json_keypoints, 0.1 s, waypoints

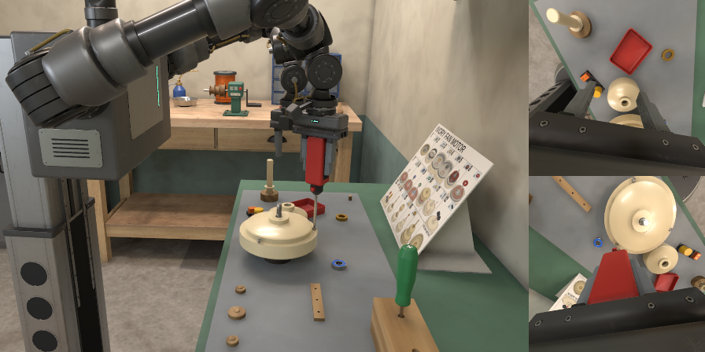R 507 5 242, 0 -1 -100, -87 50 0, 42. L 442 252 199, 0 0 -100, 89 -46 0, 66. Base. Camera 463 -957 539, -7 95 -32, 100 8 2
{"right": {"points": [506.9, 6.1, 361.6, 533.8, -10.0, 241.7, 480.2, 20.7, 241.5]}, "left": {"points": [442.2, 251.1, 318.7, 480.2, 231.6, 198.7, 404.2, 271.5, 198.8]}, "base": [0.0, 0.0, 0.000]}

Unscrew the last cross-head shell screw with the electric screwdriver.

{"right": {"points": [508.9, 6.2, 355.1, 530.2, -6.6, 235.1, 487.1, 17.8, 235.1]}, "left": {"points": [443.7, 253.1, 317.6, 481.2, 232.2, 197.6, 405.2, 272.1, 197.6]}, "base": [-0.1, 0.0, 0.000]}
